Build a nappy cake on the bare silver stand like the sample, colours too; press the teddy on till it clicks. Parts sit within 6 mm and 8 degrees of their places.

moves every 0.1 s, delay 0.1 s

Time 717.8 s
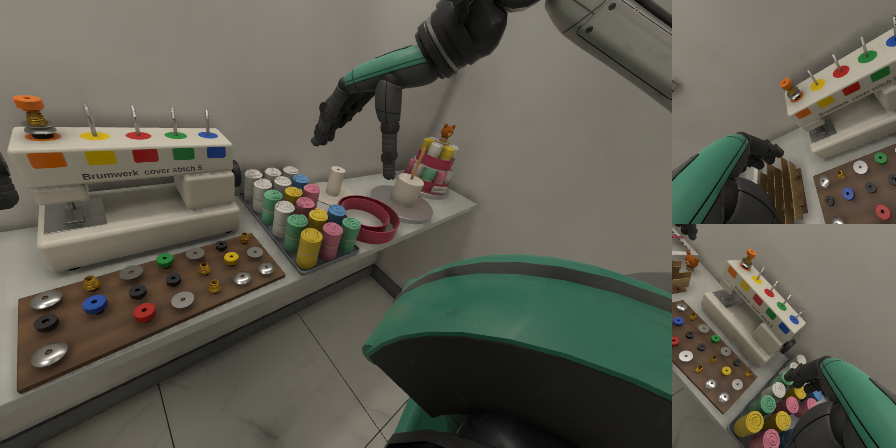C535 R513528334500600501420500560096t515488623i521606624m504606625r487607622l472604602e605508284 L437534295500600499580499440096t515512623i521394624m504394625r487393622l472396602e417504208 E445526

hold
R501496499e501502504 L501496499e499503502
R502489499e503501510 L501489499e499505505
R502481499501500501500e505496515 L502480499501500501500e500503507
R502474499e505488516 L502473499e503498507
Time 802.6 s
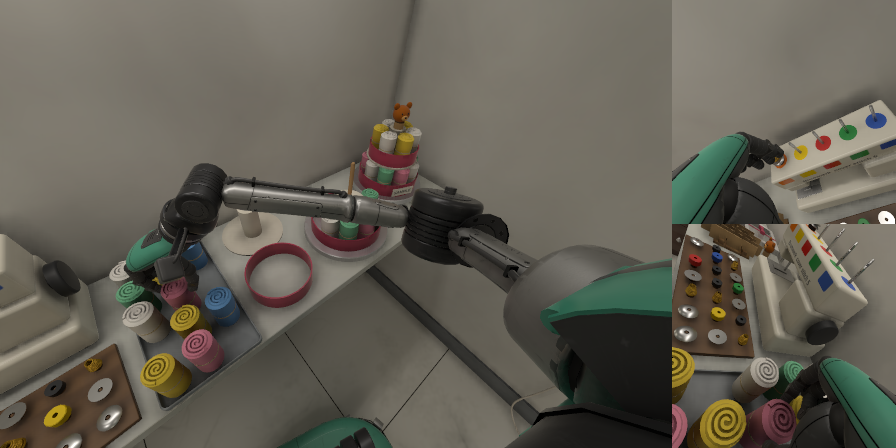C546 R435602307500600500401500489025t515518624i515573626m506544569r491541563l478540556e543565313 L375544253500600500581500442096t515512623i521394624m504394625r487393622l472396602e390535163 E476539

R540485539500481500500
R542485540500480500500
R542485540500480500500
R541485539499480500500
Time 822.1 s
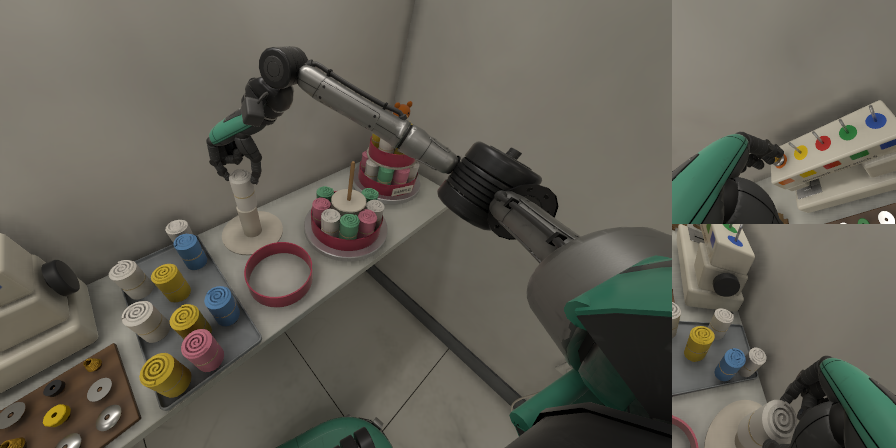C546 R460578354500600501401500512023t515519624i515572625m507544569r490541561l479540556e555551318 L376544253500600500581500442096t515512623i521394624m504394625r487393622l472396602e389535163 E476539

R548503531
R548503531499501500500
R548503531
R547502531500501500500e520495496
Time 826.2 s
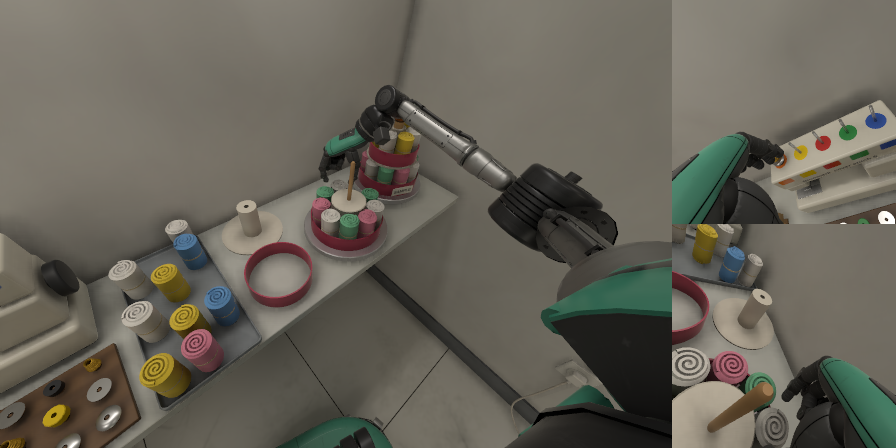C546 R507599384503600499401503514032t515514624i514579625m507544571r490541564l479540557e574555314 L376544253500600500581500442096t515512623i521394624m504394625r487393622l472396602e389535163 E476539

R463497456500497500500m500500502r500500502
R464499453500496501500l500499501
R466500451499496501500e506504496
R469501450499497500500l500499501e505502497
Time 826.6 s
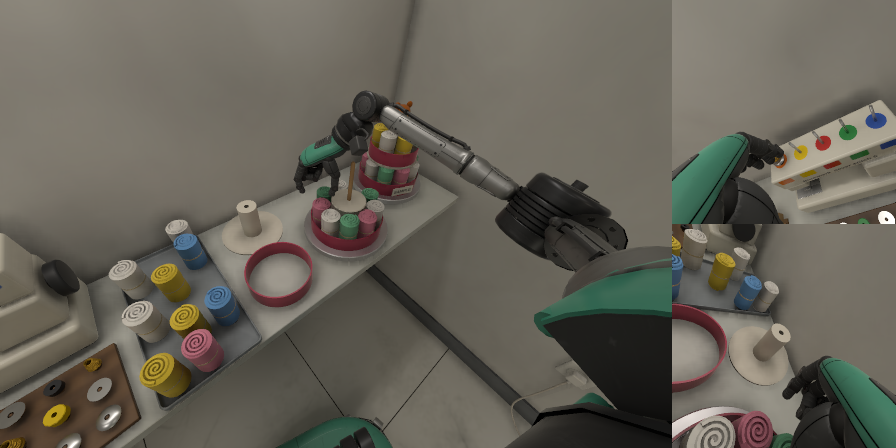C546 R493597366502600500400502509036t514511624i514582625m507544574r490540566l479540559e578558312 L376544253500600500581500442096t515512623i521394624m504394625r487393622l472396602e389535163 E476539

R471501449500497500500
R472502448500496500500
R473502447500496501500
R473502447499497501500
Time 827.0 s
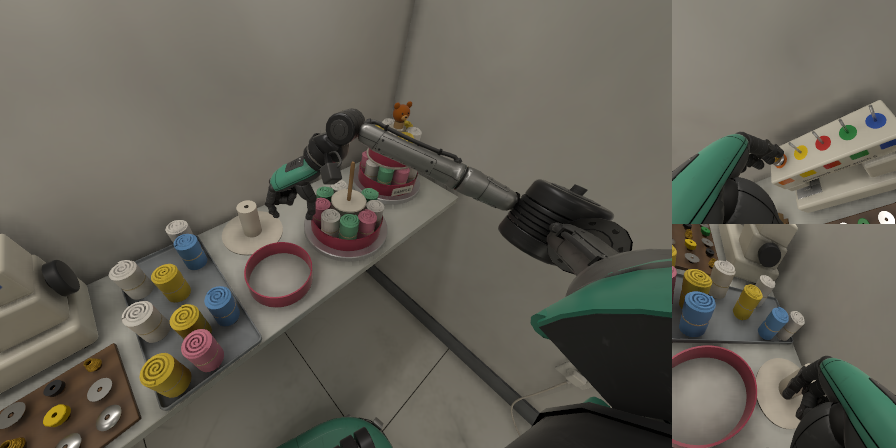C546 R481597346502600500400502505036t515511624i514582625m507544574r490540566l478539560e579559311 L376544253500600500581500442096t515512623i521394624m504394625r487393622l472396602e389535163 E476539

R474502448499497500500
R473501448500497500500
R473501448500496500500
R473502447500496501500
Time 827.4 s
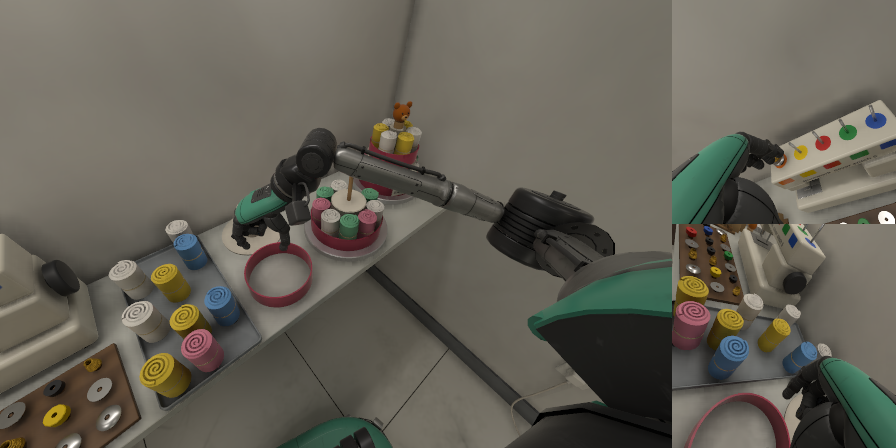C546 R469598324501600500400501500036t515511624i514582625m507544574r490540566l478539560e575562311 L376544253500600500581500442096t515512623i521394624m504394625r487393622l472396602e389535163 E476539

R474502448500497501500
R474502448500497500500
R474501449500497500500e470507502
R474501451500497500500
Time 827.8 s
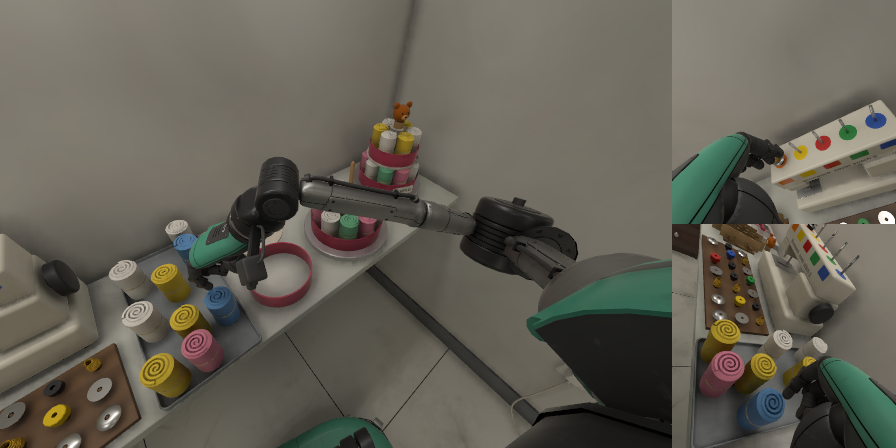C546 R458599303501600500400501496036t515511624i514582625m507544574r490540566l478539560e566567311 L376544253500600500581500442096t515512623i521394624m504394625r487393622l472396602e389535163 E476539

R479501459500497501500
R485501471
R493500485
R498500494499499500500
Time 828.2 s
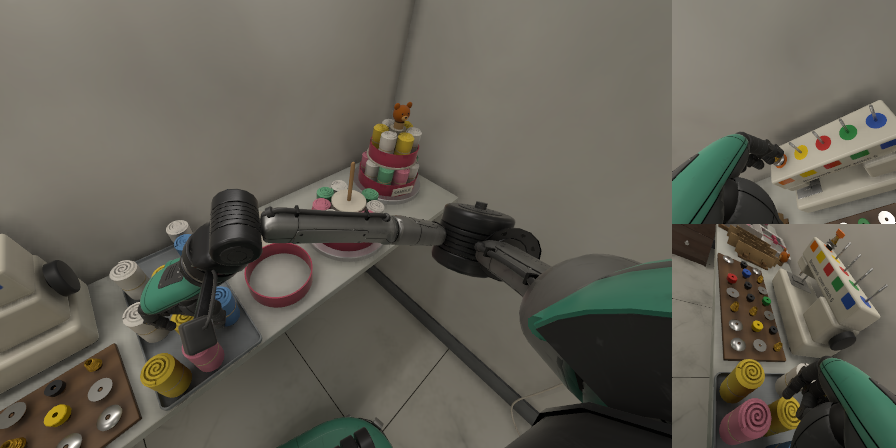C546 R450599288500600501400500492036t515511624i514582625m507544574r490540566l478539560e555570311 L376544253500600500581500442096t515512623i521394624m504394625r487393622l472396602e390535163 E476539

hold
hold
R500508501t500503500i500497500
R501516500i501497500
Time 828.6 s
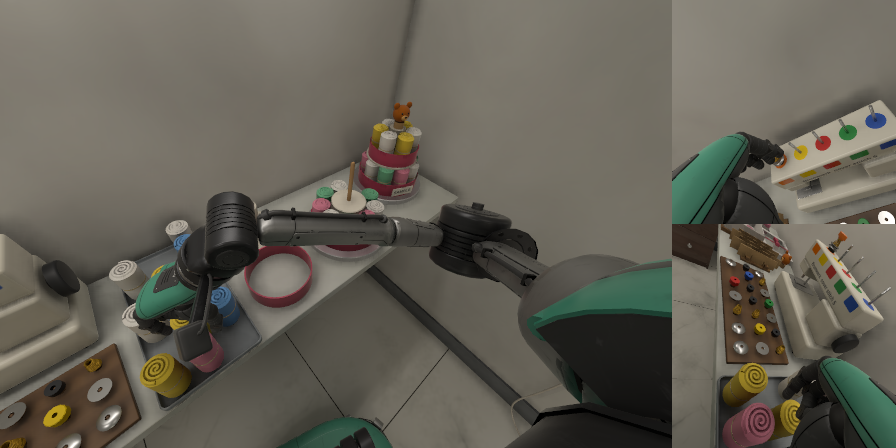C546 R450599287500600500400500492036t515511624i514582625m507544574r490540566l478539560e554570311 L375544253500600500581500442096t515512623i521394624m504394625r487393622l472396602e389535163 E476539

R501519500t501504500i501496500m500500498r500500498l501501498
R501516500t500504500i500496500m500500501r499500500l501500500
R500512501t500508500i500491500m500500501
R501507500t500509500i500495500r500500501l500500501
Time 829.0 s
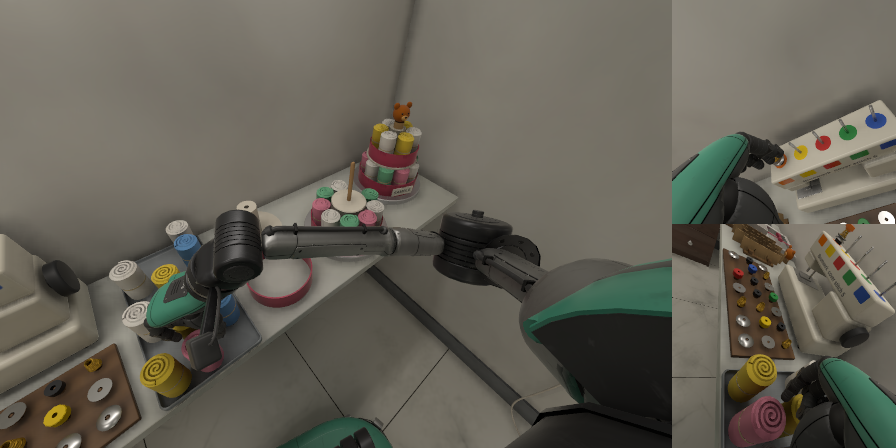C546 R451606287500600500400500492029t515516624i515577625m507543574r490540565l479539559e556572310 L375544253500600500581500442096t515512623i521394624m504394625r487393622l472396602e389535163 E476539

R500503500t500503500i500495500
Rt500498500i500499500
Rt500501500i500496500m500500499r500500499l500500499
Rm500500497r500500498l500500498
Rt500504500i500496500r500500497l500500497
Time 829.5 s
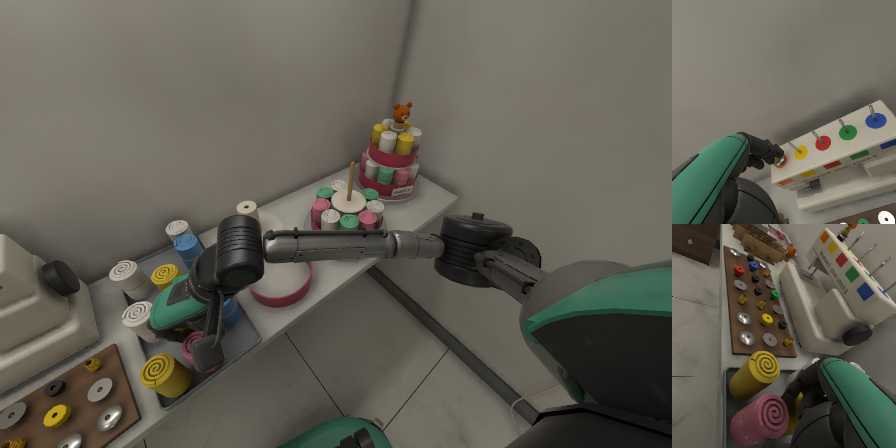C546 R451608287500600500400500492024t515519624i515572625m507543574r490540566l479539559e556573309 L375544253500600500581500442096t515512623i521394624m504394625r487393622l472396602e389535163 E476539

Rt500504499i500496499m500500497
R501497500i501495499m500500498r500501498
R501485500t501504499m500500498
R500471500
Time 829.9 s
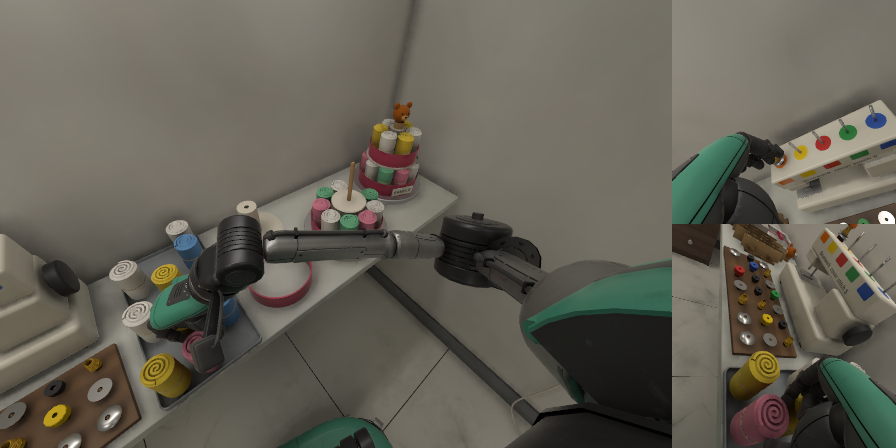C546 R451608287500600500400500492021t515520624i515571625m507544571r490541563l479539557e556573309 L375544253500600500581500442096t515512623i521394624m504394625r487393622l472396602e389535163 E476539

R500457499l500501499
R501448500
R504445507501501500500
R509451517500502500500
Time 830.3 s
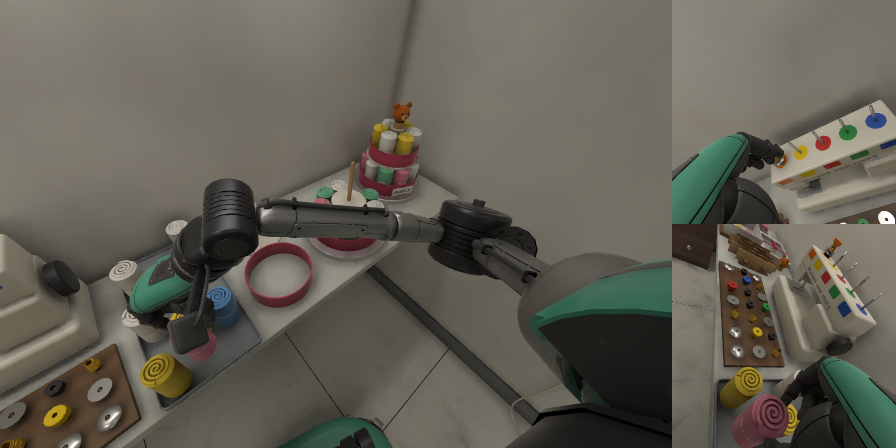C546 R451592287500600500400500492021t515521624i515570625m507544570r490541562l478540556e553568312 L375544253500600500581500442096t515512623i521394624m504394625r487393622l472396602e389535163 E476539

R517467532500504500500
R523483544500505500500e528487504
R526492550500506500500e533489501
R526494551500506500500
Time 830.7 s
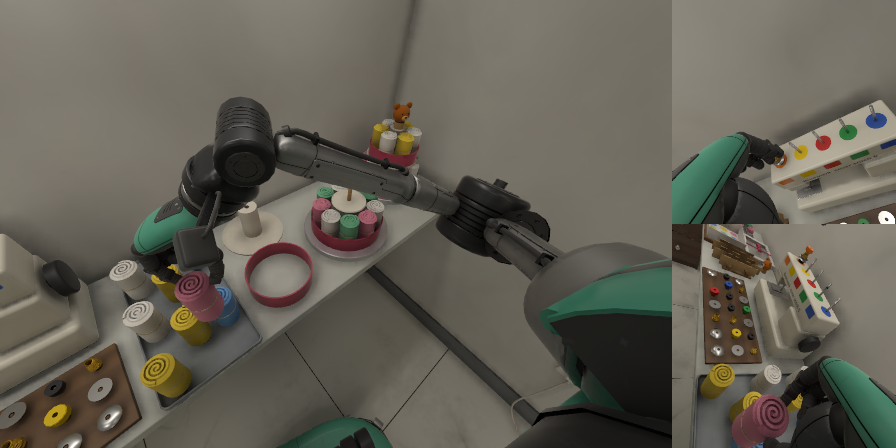C546 R457578299500600500400500497021t515521624i515570625m507544569r490541562l478540556e558561315 L376544253500600500581500442096t515512623i521394624m504394625r487393622l472396602e390535163 E476539

R526494551500505500500
R526494551500505500500
R526494552500506500500
R527494552500506500500
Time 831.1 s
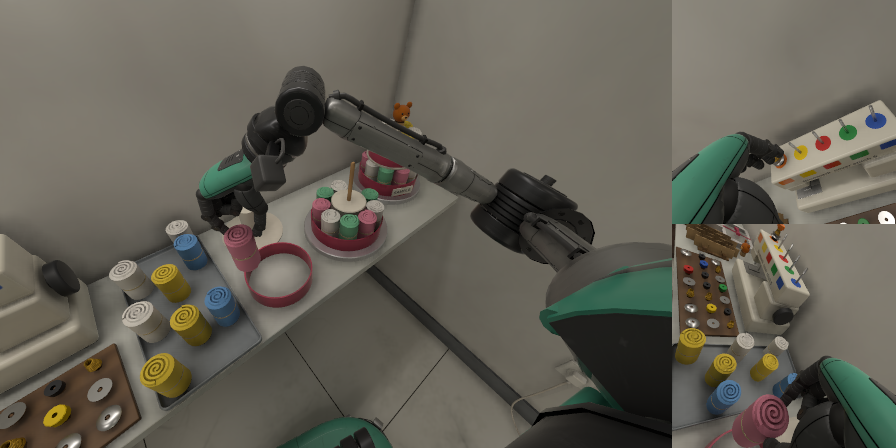C546 R468575320499600500400499504021t515521624i516570625m507544569r490541562l478540556e570558314 L375544253500600500581500442096t515512623i521394624m504394625r487393622l472396602e389535163 E476539

R527494551500506499500
R526494551500506500500
R525493551501506500500
R526493551501506500500
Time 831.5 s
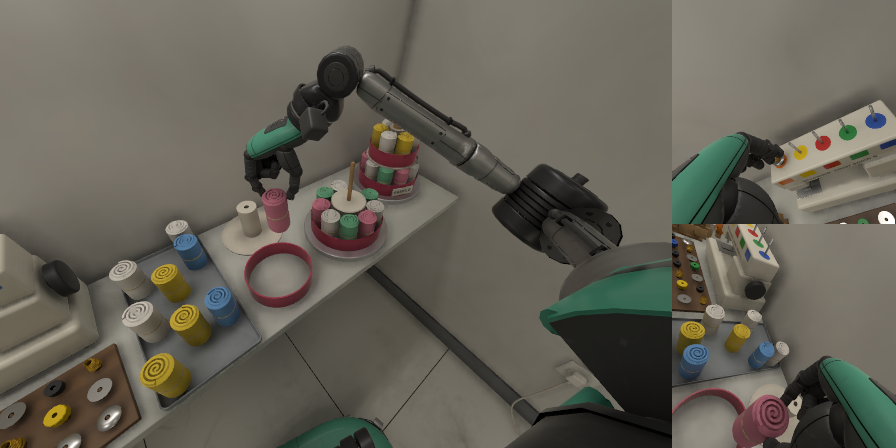C546 R479573341500600500401500513021t515521624i516570625m507544569r490541562l478540556e576555313 L375544253500600500581500442096t515512623i521394624m504394625r487393622l472396602e389535163 E476539

R527494551501506500500
R528495551500506500500
R530498549500506500500
R533501545501506500500e504492501
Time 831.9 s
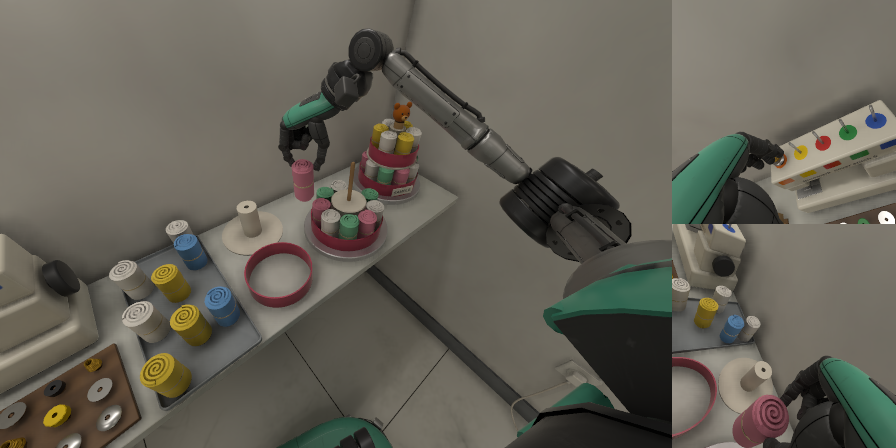C546 R490571362500600500402500521021t515521624i516570625m507544569r490541562l478540556e577553314 L375544253500600500581500442096t515512623i521394624m504394625r487393622l472396602e389535163 E476539

R538508540501506500500
R543512536501506500500
R545517531500505500500
R544518526500505500500
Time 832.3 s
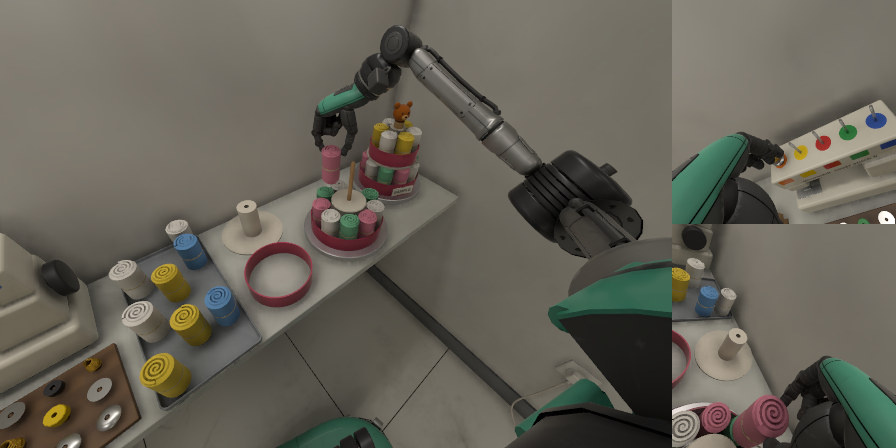C546 R505574379500600500404500529021t515521624i516570625m507544569r490541562l478540556e580551313 L376544253500600500581500442096t515512623i521394624m504394625r487393622l472396602e390535163 E476539

R536516520501504500500
R526511514501503500500
R514506507
hold
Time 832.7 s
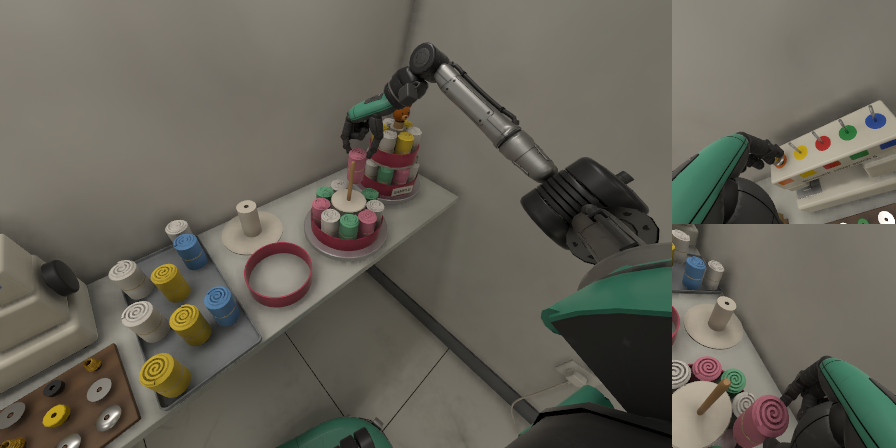C546 R520580387500600500406499534021t515521624i516570625m507544569r490541562l478540556e584551311 L376544253500600500581500442096t515512623i521394624m504394625r487393622l472396602e389535163 E476539

hold
hold
hold
R500502502497500500500
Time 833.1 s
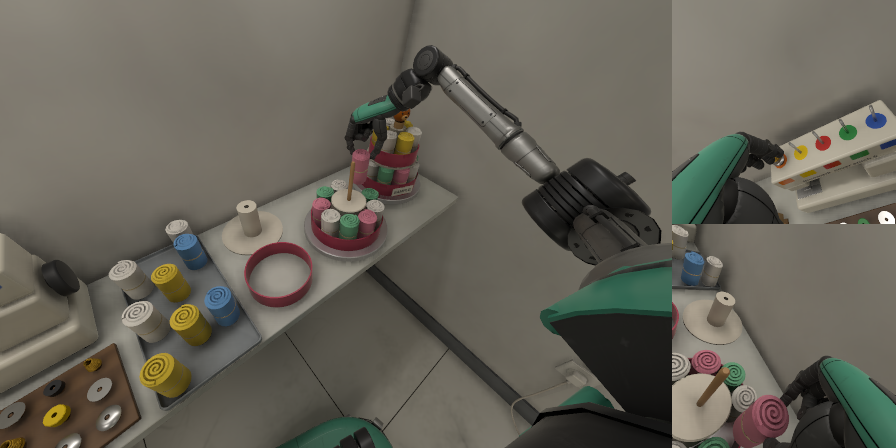C546 R521581388500600500406500535021t515521624i516570625m507544569r490541562l478540556e584552311 L376544253500600500581500442096t515512623i521394624m504394625r487393622l472396602e389535163 E476539

R501506504493500501500
R500514503491500502500
R500520502492500502500
R500523500495500501500
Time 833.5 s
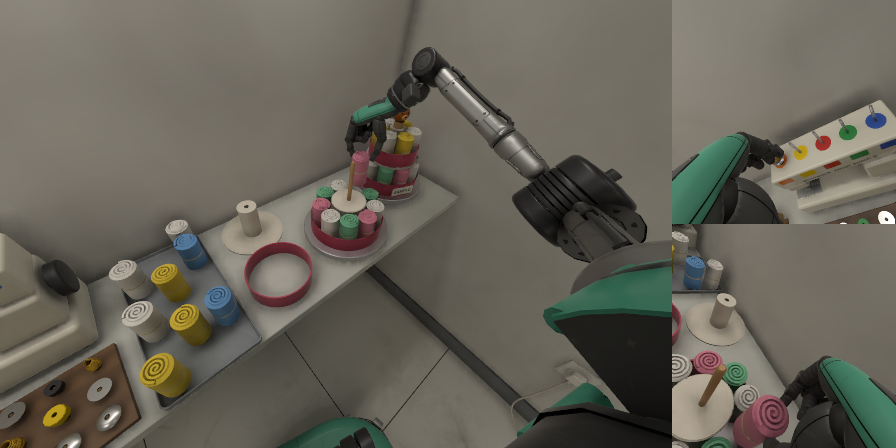C546 R522584389498600492406501535021t515521624i516570625m507544569r490541562l478540556e580552313 L376544253500600500581500442096t515512623i521394624m504394625r487393622l472396602e389535163 E476539

R500522499498500501500
R500522499
R500522500
R500522500e501505497
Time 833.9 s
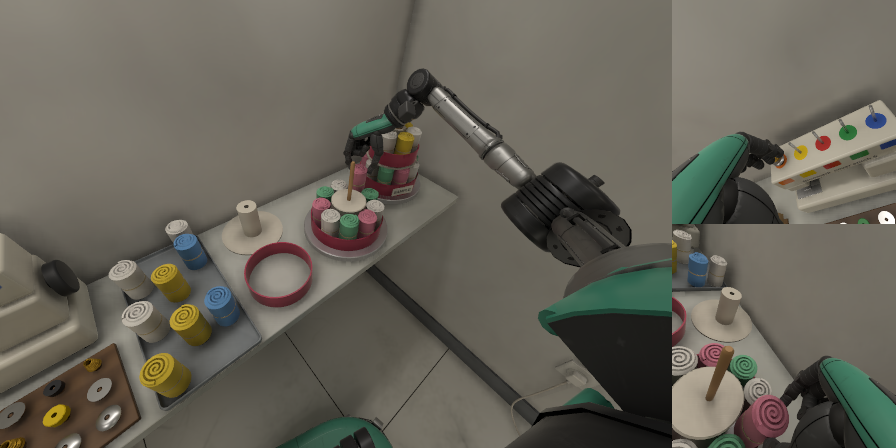C546 R521593388497599488406501534020t515521624i516570625m507544569r490541562l478540556e578555312 L376544253500600500581500442096t515512623i521394624m504394625r487393622l472396602e389535163 E476539

R500522500502500499500
R500520499
R500517499502500499500
R500509500502500500500
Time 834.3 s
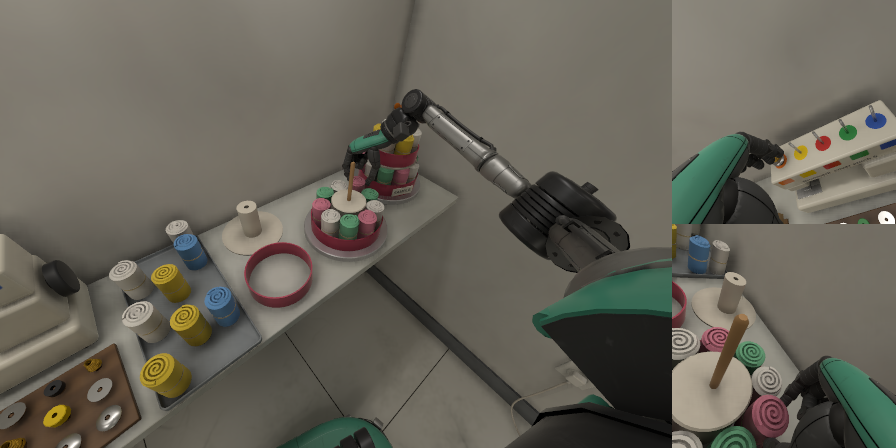C546 R521603388498599489406502534020t515521624i516570625m507544569r490541562l478540556e579558311 L376544253500600500581500442096t515512623i521394624m504394625r487393622l472396602e389535163 E476539

hold
R500499500
hold
Rt500503500i500498500
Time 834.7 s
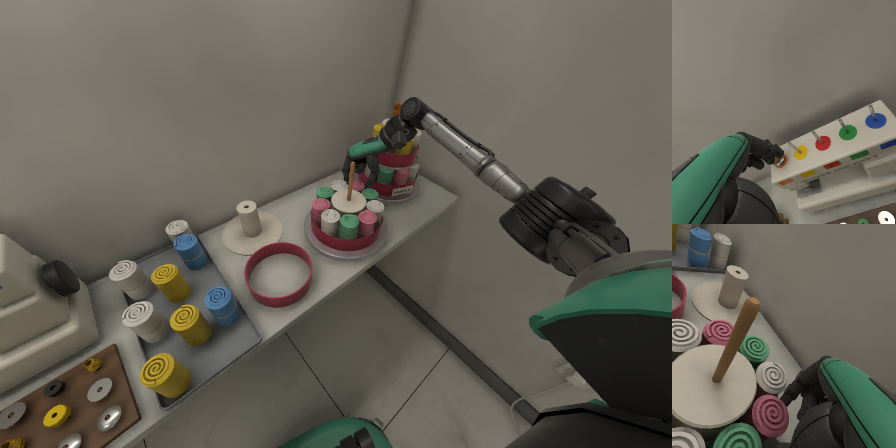C546 R521605388498600491406501534020t515521624i516570625m507544569r490541562l478540556e579559311 L376544253500600500581500442096t515512623i521394624m504394625r487393622l472396602e389535163 E476539

R500500500t500501500i500499500
R500501500t500499500i500501500
Rt500498500i500501500
Rt500498500i500502500
R500498500t500497500i500503500
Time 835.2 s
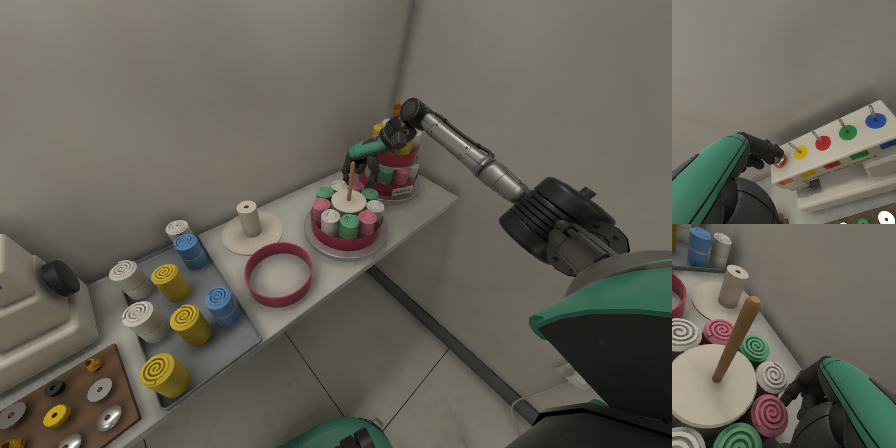C546 R521605388498600491406501534022t515520624i515571625m507544569r490541562l478540556e579559311 L376544253500600500581500442096t515512623i521394624m504394625r487393622l472396602e389535163 E476539

R500496500t500495500i500506500m500500501r500500501l500500501
R500490499i500506500m500500503r500500502l500500502
R500485499t500498500m500500504
R501484500r500500502
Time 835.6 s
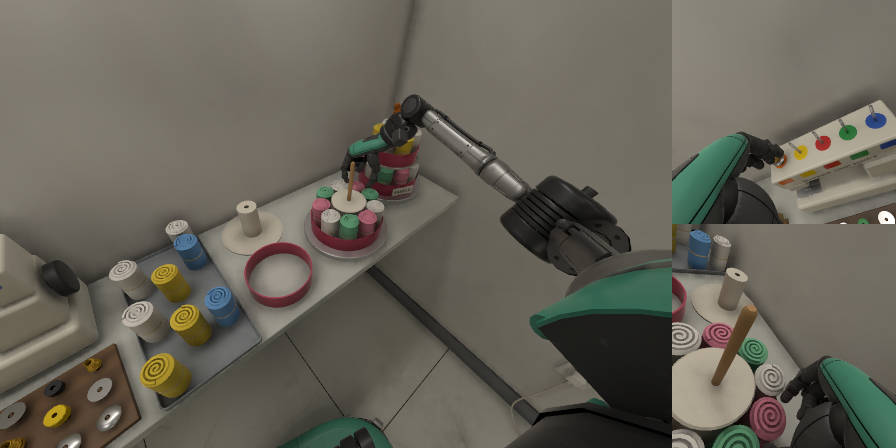C546 R521603388498600491406501535030t515515624i515577625m507543571r490541563l478540557e579558311 L376544253500600500581500442096t515512623i521394624m504394625r487393622l472396602e389535163 E476539

R501487500l500500501
R500492500r500499501
Rr500499501
Rm500500501
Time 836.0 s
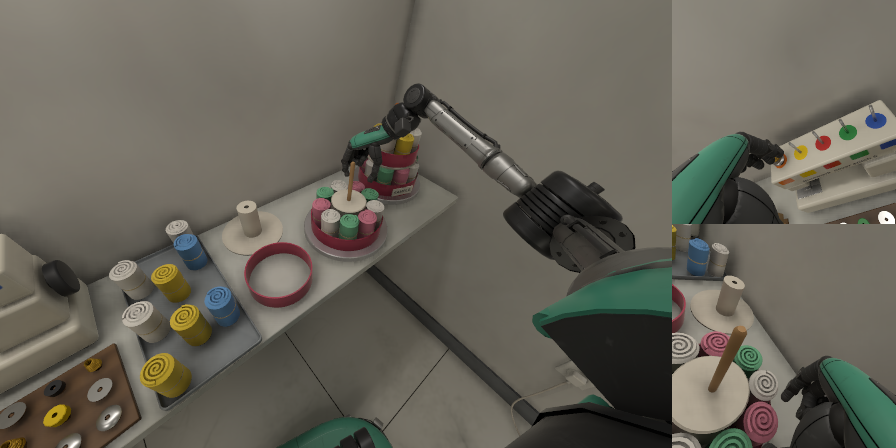C546 R521598388498600491406501535030t515515624i515578625m507543573r490541565l478540558e580557311 L376544253500600500581500442096t515512623i521394624m504394625r487393622l472396602e389535163 E476539

Rr500500501l501499501
R498500499t500497500i500503500
R489497495500499500500t500495500i500505500
R476495490501498499500
R461496485502496499500
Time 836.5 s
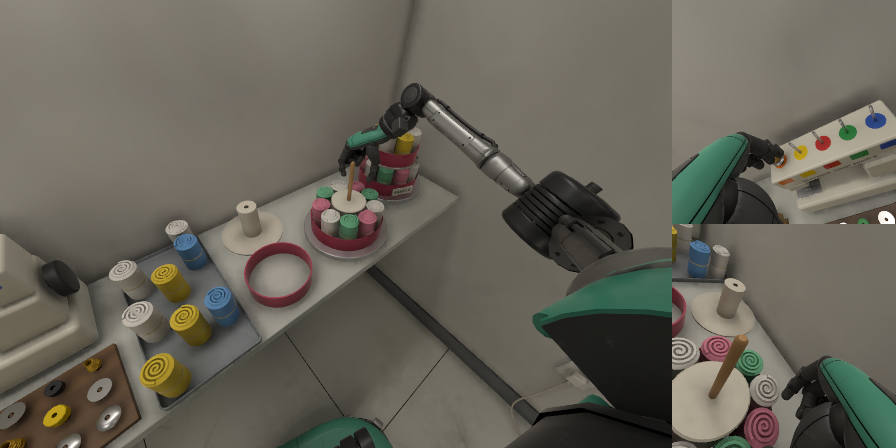C546 R518598387498600491406501534035t515512624i515582625m507543574r490540566l479539559e579557311 L375544253500600500581500442096t515512623i521394624m504394625r487393622l472396602e389535163 E476539

R450499481502495500500
R444501478502494500500e482504505
R444501478502494500500e479502506
R444500479502494500500
